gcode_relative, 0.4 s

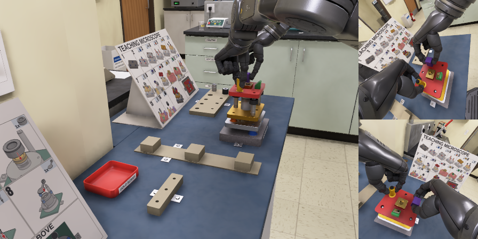R 442 -43 175, 1 32 -95, 100 -2 0, 18, tips 16 29 124, 24 62 125, 7 62 125, -10 42 57, -22 41 52. L 445 40 178, -14 -11 -98, -70 71 2, 4, tips 14 -32 124, 16 -58 126, 6 -45 64, -10 -43 57, -22 -42 52. Base. Camera 265 906 439, 36 -84 -40, -92 -38 -2

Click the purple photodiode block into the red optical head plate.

T1 G91 G1 X-0.4 Y-0.3 Z-1.9 A0.0 B0.0 C0.0 S1.8
T1 M100 (thumb) 2.3 19.5 -9.2
T1 M100 (index) -0.4 -7.7 -2.8
T1 M100 (middle) -0.8 -8.3 -3.9
T1 M100 (ring) 0.3 -0.8 0.9
T1 M100 (little) 0.7 0.0 0.9
T2 G91 G1 X-0.3 Y-0.2 Z-1.6 A0.0 B0.0 C0.0 S0.0
T2 M100 (thumb) 1.4 -18.3 -8.1
T2 M100 (index) 3.9 17.9 -10.0
T2 M100 (middle) 0.1 0.0 1.2
T2 M100 (ring) 0.1 0.5 1.0
T2 M100 (little) 0.2 0.9 1.0
